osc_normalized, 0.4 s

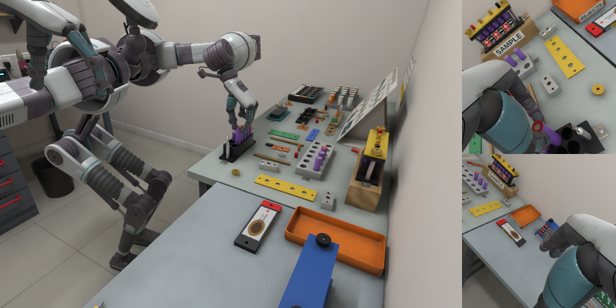R 341 -542 1161, 1 0 -100, 100 1 1, 119, tips 21 -14 152, 30 130 154, 6 130 155. L 598 -106 918, -8 8 -99, -95 30 10, 5, tips 21 -40 153, 24 -76 155, 9 -55 79. Base. Camera 733 -971 1296, -16 86 -49, 98 20 2

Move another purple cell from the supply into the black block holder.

[0.000, 0.000, 0.000, 0.000, 0.000, 0.000, -1.00, 0.000, 0.000, 0.000, 0.000, 0.000, 0.000, 0.000, 0.000, 0.000, -0.026, 0.020, -0.027, -0.058, -0.094, -0.001, 1.00, 0.006, -0.002, -0.001, 0.000, 0.000, 0.000, 0.000, 0.000, 0.000, 0.000, 0.000, 0.000]
